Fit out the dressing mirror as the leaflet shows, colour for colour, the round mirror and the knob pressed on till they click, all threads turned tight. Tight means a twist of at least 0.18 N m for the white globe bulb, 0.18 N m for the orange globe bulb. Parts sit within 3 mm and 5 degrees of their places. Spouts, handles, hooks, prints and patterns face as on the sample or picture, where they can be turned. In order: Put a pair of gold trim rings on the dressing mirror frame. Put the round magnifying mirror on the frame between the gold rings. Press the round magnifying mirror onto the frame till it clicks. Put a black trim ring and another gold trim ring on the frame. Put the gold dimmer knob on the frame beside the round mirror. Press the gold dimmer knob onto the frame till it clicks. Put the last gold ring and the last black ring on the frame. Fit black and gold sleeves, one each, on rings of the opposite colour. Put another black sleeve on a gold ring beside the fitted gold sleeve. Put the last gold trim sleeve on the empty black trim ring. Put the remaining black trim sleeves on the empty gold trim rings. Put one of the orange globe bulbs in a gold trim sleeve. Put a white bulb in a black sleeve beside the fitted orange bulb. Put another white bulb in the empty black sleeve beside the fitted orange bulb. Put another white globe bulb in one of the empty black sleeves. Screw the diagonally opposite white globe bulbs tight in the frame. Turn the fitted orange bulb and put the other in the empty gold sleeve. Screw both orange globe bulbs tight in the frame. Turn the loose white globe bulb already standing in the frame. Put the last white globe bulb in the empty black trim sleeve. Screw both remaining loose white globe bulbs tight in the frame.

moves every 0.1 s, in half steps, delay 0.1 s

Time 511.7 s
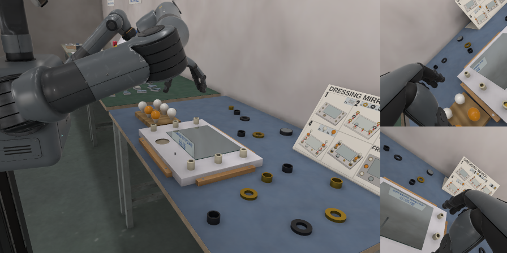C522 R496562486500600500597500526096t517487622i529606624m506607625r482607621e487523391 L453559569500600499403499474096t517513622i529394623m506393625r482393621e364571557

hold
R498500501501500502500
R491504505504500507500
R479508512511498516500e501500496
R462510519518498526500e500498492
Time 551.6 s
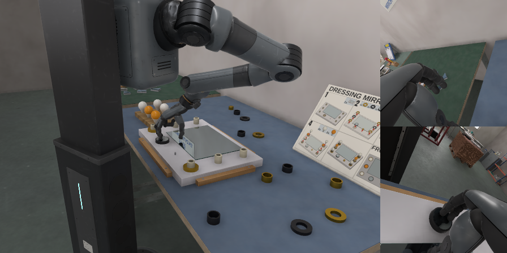C522 R484616515498600501400498505063t517507624i527587625m506587625r487540567e571537462 L446537636500600500480500402068t517496624i527411625m506411625r487460567e393551567

R500468515
R500462535499500498500
R499462554
R498466567
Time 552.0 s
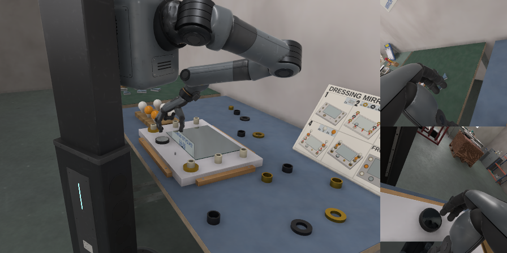C522 R484609522499600500400499505063t517507624i527587625m506586625r487540567e571534467 L446537636500600500480500402068t517496624i527411625m506411625r487460567e393551567

R498470567
R500476552499500498500
R502484535
R499490519
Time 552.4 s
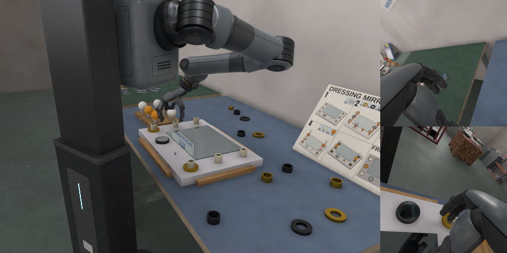C522 R483603534500600500400500505063t517507624i527587625m506586625r487540567e568532475 L446537636500600500480500402068t517496624i527411625m506411625r487460567e393551567

hold
hold
hold
B500500496
B500500486
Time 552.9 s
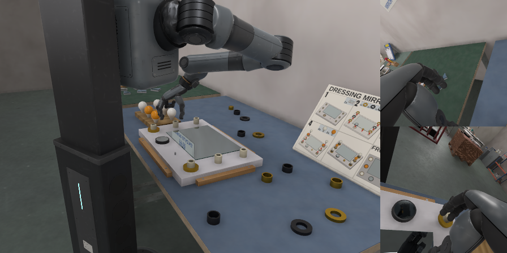C522 R483603535500600500400500505063t517507624i527587625m506586625r487540567e568532475 L447537636500600500480500402068t517496624i527411625m506411625r487460567e393551567

B500500472
L506500498 B500500459
R505500496 B500500448
B500500438
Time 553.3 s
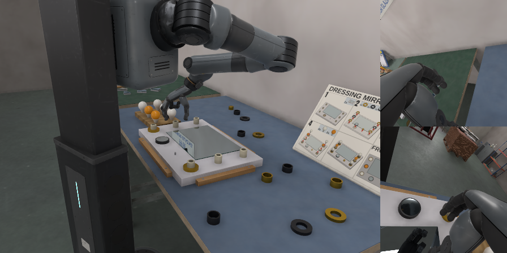C522 R492603530500600500401500516063t517507624i527587625m506586625r487540567e569532462 L467537635500600500469500405068t517496624i527411625m506411625r487460567e406551572

B499500432
R500500500 L501498498 B499500428
B500500425
B500500425
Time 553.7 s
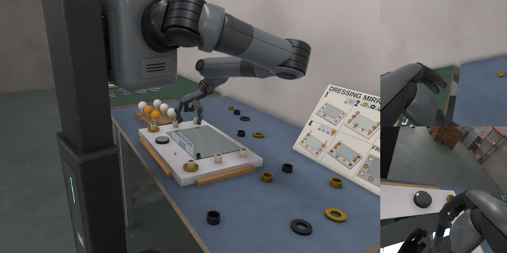C522 R505603519500600500407500537063t517507624i527587625m506586625r487540567e566532436 L503537627500600500449500414068t517496624i527411625m506411625r487460567e431550579

B500500427
B500500432
L498500501 B500500439
B499500448
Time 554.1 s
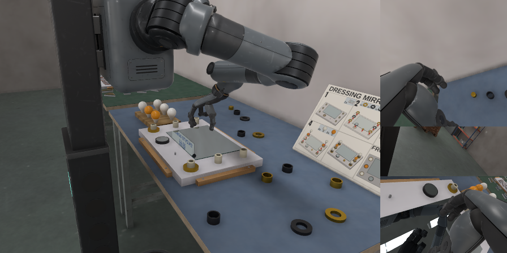C522 R517603506500600500417500556063t517507624i527587625m506586625r487540567e558532412 L537537612500600500433500426068t517496624i527411625m506411625r487460567e456550580

R498500501 L496500501 B499500460
B500500473
L497500503 B500500486
R499500502 L497500505
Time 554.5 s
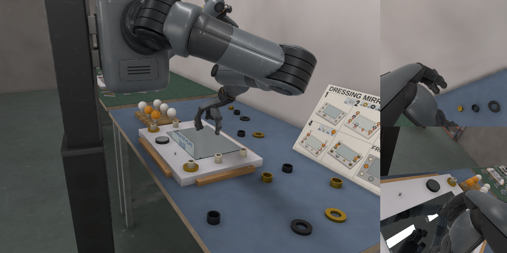C522 R520603499500600500422500563063t517507624i527587625m506586625r487540567e553532402 L550537603500600500426500433068t517496624i527411625m506411625r487460567e466551579

hold
hold
hold
R500500500
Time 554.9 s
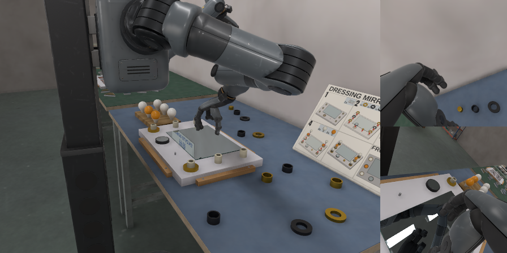C522 R520603500500600500422500563063t517507624i527587625m506586625r487540567e553532402 L549537604500600500426500433068t517496624i527411625m506411625r487460567e466551579

hold
hold
hold
R511494487500498500500t500494500i501505500m500506500 L506516500500498500500t500503500i500497500m500497500
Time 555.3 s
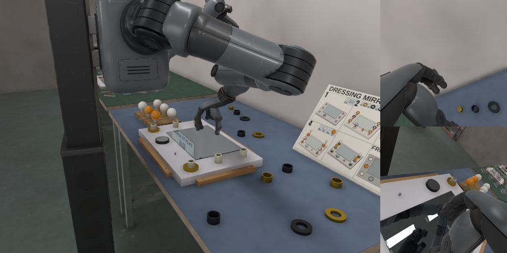C522 R520603500500600500422500563063t517507624i527587625m506586625r487540567e553532402 L550537604500600500426500433068t517496624i527411625m506411625r487460567e466551579

R527488470500496500500 L516536499500494500500
R546494449500494500500 L524560497500490500500t500502500
R559502435500492500500 L526578497500488500500
R566508427500490500500 L529592498500488500500
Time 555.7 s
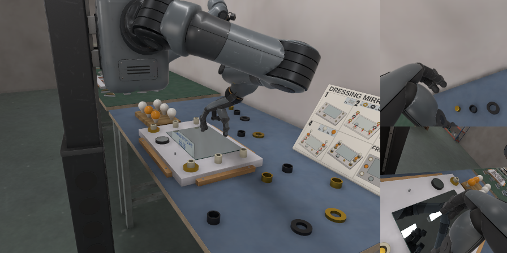C522 R529602490500600500420500559074t517502624i528591625m506592625r487540567e552528393 L554549603499600500431500428073t517498624i528408625m506408625r487460567e465555576

R567512423500490500500 L529596498499488498500
R567514423499490502500 L529598498499486498500
R569514422498490501500e487480462 L529598498502486499500
R570512424500490500500 L529598500502486499500
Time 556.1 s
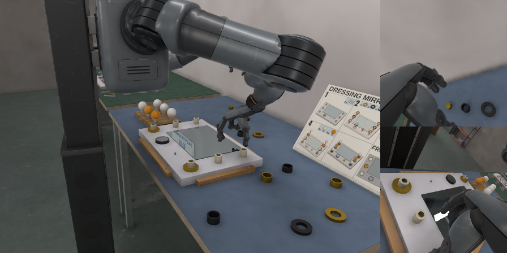C522 R543605473500600500415500553074t517502624i528591625m506592625r487540567e548525382 L560571603500600500439500421073t517498624i528408625m506408625r487460567e464561570

R571514421500490500500 L529598500499486498500
R569514422498490501500 L529596498499486498500
R571512421498490501500 L529598498500486500500e515514479
R569514422498488501500 L530598498502488499500e519510480
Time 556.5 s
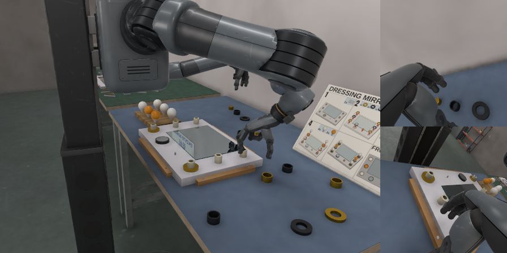C522 R559608455499600500411499546074t517502624i528591625m506592625r487540567e546523377 L567592603500600500448500415073t517498624i528408625m506408625r487460567e467565565

R570514424500488500500 L529596500502488499500e524510476
R568512426499490498500 L527592499499486498500e528510475
R567512423498490499500 L525586499499488498500
R567514423498490501500 L516568499499490498500
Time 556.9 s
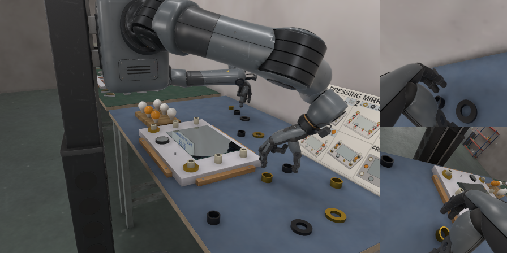C522 R574610439500600500408500539074t517502624i528591625m506592625r487540567e545523376 L573613603500600500456500410073t517498624i528408625m506408625r487460567e473567560

R569514422500490500500e508504514 L510550499500492500500
R568514424500490500500 L504526499
R570512424499490498500
R565516427498490499500
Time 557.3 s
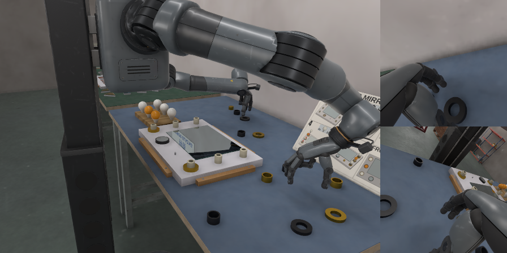C522 R589614421499600501405499532074t517502624i528591625m506592625r487540567e547525380 L574620603500600500459500409073t517498624i528408625m506408625r487460567e475567558

R560518433498490499500
R548520449499492498500
R532520468499496498500
R516514485498498499500
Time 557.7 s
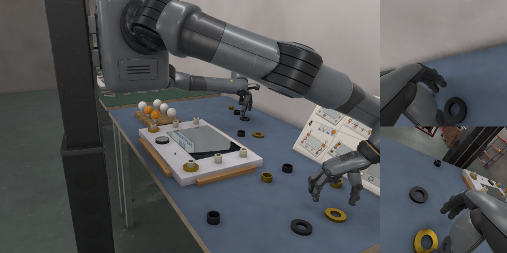C522 R600618410499600501404499527074t517502624i528591625m506592625r487540567e550530388 L574620603500600500459500409073t517498624i528408625m506408625r487460567e475567558

hold
hold
hold
R500516500t500503500m500497500 L501514502t500497500i500503500m500503500
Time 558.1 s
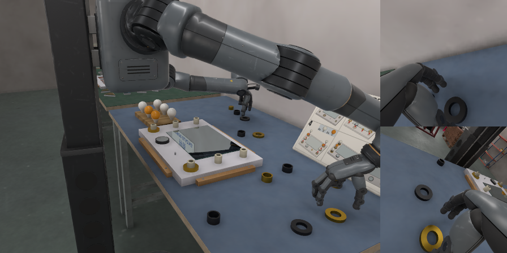C522 R600619409500600500404500526074t517502624i528591625m506592625r487540567e550531390 L574619603500600500459500409073t517498624i528408625m506408625r487460567e475567558

R502530501502500499500t500505500i500497500m500495500 L504530505t500495500i500505500m500505500
R503534503t500505500m500495500 L503536503501500502500m500505500
R503530503t500505500m500495500 L502530501t500495500i500505500m500505500
R500524500t500505500i500497500m500495500 L500522500t500496500i500505500m500505500
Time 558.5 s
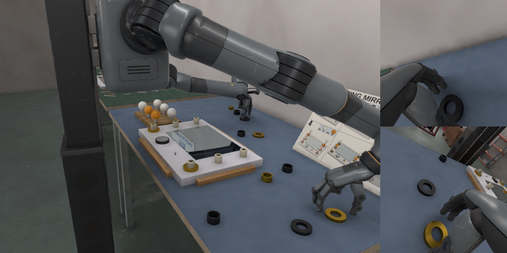C522 R601625410499600501404499526064t517507624i527589625m506587625r487540567e550535396 L575626603499600500459500409063t517493624i527414625m506414625r487460567e477567556

R498514499t500504500m500495500 L498514501t500496500i500505500m500505500
R498508501t500504500i500497500m500495500 L498508501t500496500i500505500m500505500
R500506500t500504500i500497500m500495500 L498506501t500496500i500505500m500505500
Ri500497500m500495500 Lt500495500i500505500m500505500
